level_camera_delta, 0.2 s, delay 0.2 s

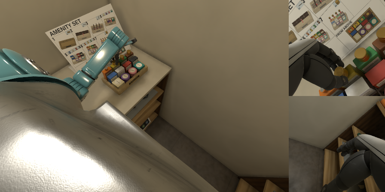R 313 738 -195, 0 100 0, 93 0 36, 96, tips 15 -12 123, 21 106 124, 4 106 125. L -172 503 545, 0 100 0, 74 -1 -67, 20, tips 15 -28 125, 24 -63 126, 6 -64 126. Base. Head 40 58. Camera 1473, 0 85 53, 100 0 0

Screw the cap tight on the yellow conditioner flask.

R500500500t500500500 L498501500500574499482t502473490i498513496m499512495 E499500
